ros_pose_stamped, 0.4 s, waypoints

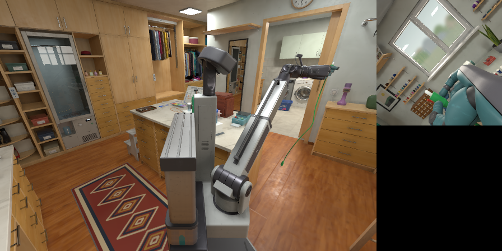R 656 356 1412, 92 38 -1, 38 -92 0, 0, tips 18 37 104, 19 61 104, 7 32 70, -8 29 64, -17 30 56. Base. Camera -125 -586 1475, -3 92 -39, 100 2 -3
pose: {position: {x: 0.6558, y: 0.3558, z: 1.4121}, orientation: {x: -0.698, y: -0.140, z: -0.689, w: 0.135}}
gripper: {position: 0.0000}
thumb: {thumb_x: 0.0182, thumb_y: 0.0373, thumb_z: 0.1036}
index: {index_x: 0.0185, index_y: 0.0606, index_z: 0.1040}
middle: {middle_x: 0.0068, middle_y: 0.0321, middle_z: 0.0698}
ring: {ring_x: -0.0078, ring_y: 0.0291, ring_z: 0.0636}
little: {little_x: -0.0171, little_y: 0.0305, little_z: 0.0563}
base: {forward: 0.0000, left: 0.0000, turn_left: 0.000}

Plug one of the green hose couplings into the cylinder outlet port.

pose: {position: {x: 0.6558, y: 0.3561, z: 1.4519}, orientation: {x: -0.698, y: -0.140, z: -0.689, w: 0.135}}
thumb: {thumb_x: 0.0200, thumb_y: 0.0514, thumb_z: 0.0941}
index: {index_x: 0.0206, index_y: 0.0490, index_z: 0.0970}
middle: {middle_x: 0.0068, middle_y: 0.0323, middle_z: 0.0692}
ring: {ring_x: -0.0081, ring_y: 0.0293, ring_z: 0.0624}
little: {little_x: -0.0163, little_y: 0.0305, little_z: 0.0574}
base: {forward: 0.0001, left: 0.0000, turn_left: 0.000}
